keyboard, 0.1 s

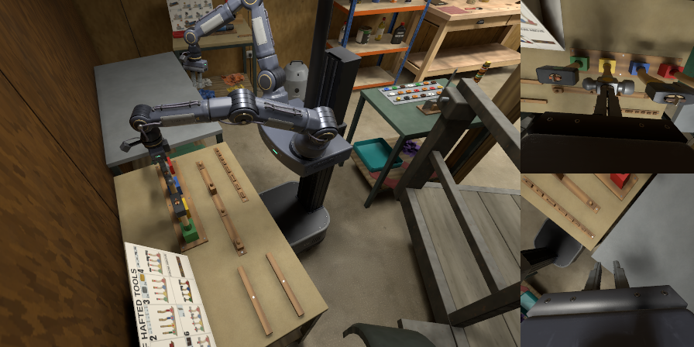R -327 659 1208, -5 99 -16, -95 0 32, 21. L -370 696 659, 0 100 0, -45 0 89, 2. Base. Camera 1746, 0 74 67, 100 1 0

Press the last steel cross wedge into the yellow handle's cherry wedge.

L> x2
